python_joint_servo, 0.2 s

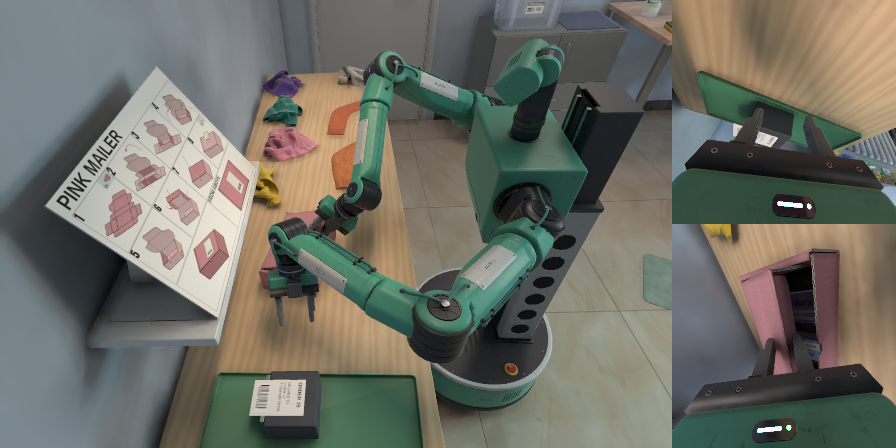R joints 121 -9 -118 92 -102 70 24, 606 136 921, 66 -9 -74, -73 13 -67, 26. L joints 104 52 -102 92 80 -106 -38, 621 429 921, -4 43 -90, -96 -25 -8, 60. Torso joints 497. Base. Camera 448 939 1734, 9 -71 -70, -100 -7 -5
right.servo_j([2.109, -0.157, -2.062, 1.604, -1.772, 1.216, 0.410])
right.gripper.move(0.026)
left.servo_j([1.820, 0.911, -1.786, 1.606, 1.388, -1.849, -0.664])
left.gripper.move(0.060)
torso.move(0.497)
base.move(0.000, 0.000, 0.000)

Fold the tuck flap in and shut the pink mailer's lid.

right.servo_j([2.107, -0.154, -2.062, 1.604, -1.772, 1.213, 0.410])
right.gripper.move(0.025)
left.servo_j([1.891, 0.837, -1.941, 1.527, 1.407, -1.876, -0.774])
